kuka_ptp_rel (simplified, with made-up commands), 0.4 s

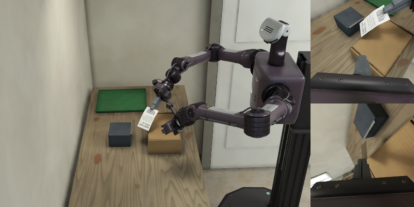R joints 78 46 -77 97 -38 -2 -5, 631 -30 176, 50 68 -55, -37 -41 -84, 0. L joints 118 59 -124 112 -30 5 -82, 570 140 155, 48 -52 -71, -74 -68 0, 0. Torso joints 653. Base. Camera 555 1724 1241, 3 -86 -51, -100 -3 -1

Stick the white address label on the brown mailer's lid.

R: PTP_REL {A1 -0.39, A2 2.19, A3 -0.63, A4 -5.02, A5 -0.08, A6 19.59, A7 -14.04}
R: GRIP(0.4)
L: GRIP(0.3)
